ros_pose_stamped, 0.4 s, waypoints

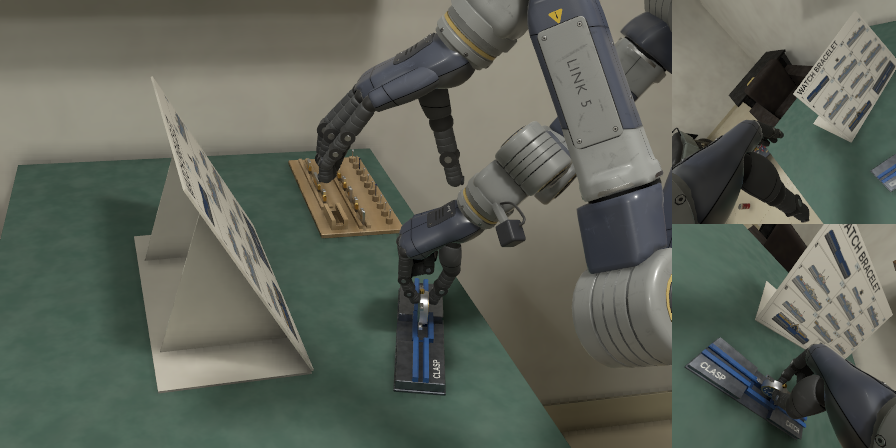R 405 83 70, 1 -17 -98, 100 8 -1, 0, tips 17 36 124, 17 58 125, 6 45 63, -10 43 56, -22 42 51. L 437 322 341, 0 0 -100, -100 0 0, 96, tips 15 12 123, 21 -106 124, 4 -106 125, -13 -107 122, -28 -104 102. Base. Camera 370 1132 676, 13 -89 -44, -99 -16 3
right_pose: {position: {x: 0.4048, y: 0.0826, z: 0.0696}, orientation: {x: 0.675, y: 0.733, z: -0.062, w: 0.063}}
right_gripper: {position: 0.0003}
right_thumb: {thumb_x: 0.0167, thumb_y: 0.0361, thumb_z: 0.1241}
right_index: {index_x: 0.0172, index_y: 0.0579, index_z: 0.1253}
right_middle: {middle_x: 0.0062, middle_y: 0.0447, middle_z: 0.0626}
right_ring: {ring_x: -0.0103, ring_y: 0.0431, ring_z: 0.0559}
right_little: {little_x: -0.0221, little_y: 0.0423, little_z: 0.0505}
left_pose: {position: {x: 0.4369, y: 0.3218, z: 0.3410}, orientation: {x: 0.707, y: -0.707, z: 0.001, w: 0.000}}
left_gripper: {position: 0.0960}
left_thumb: {thumb_x: 0.0150, thumb_y: 0.0120, thumb_z: 0.1231}
left_index: {index_x: 0.0211, index_y: -0.1057, index_z: 0.1242}
left_middle: {middle_x: 0.0040, middle_y: -0.1062, middle_z: 0.1253}
left_ring: {ring_x: -0.0125, ring_y: -0.1069, ring_z: 0.1215}
left_little: {little_x: -0.0281, little_y: -0.1044, little_z: 0.1022}
base: {forward: 0.0000, left: 0.0000, turn_left: 0.000}

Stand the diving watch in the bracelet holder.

right_pose: {position: {x: 0.4021, y: 0.0799, z: 0.0585}, orientation: {x: 0.675, y: 0.733, z: -0.061, w: 0.063}}
right_gripper: {position: 0.0000}
right_thumb: {thumb_x: 0.0193, thumb_y: 0.0520, thumb_z: 0.1181}
right_index: {index_x: 0.0190, index_y: 0.0418, index_z: 0.1188}
right_middle: {middle_x: 0.0062, middle_y: 0.0442, middle_z: 0.0628}
right_ring: {ring_x: -0.0107, ring_y: 0.0426, ring_z: 0.0557}
right_little: {little_x: -0.0213, little_y: 0.0411, little_z: 0.0518}
left_pose: {position: {x: 0.4376, y: 0.3218, z: 0.3416}, orientation: {x: 0.707, y: -0.707, z: -0.001, w: 0.000}}
base: {forward: 0.0001, left: 0.0000, turn_left: 0.000}
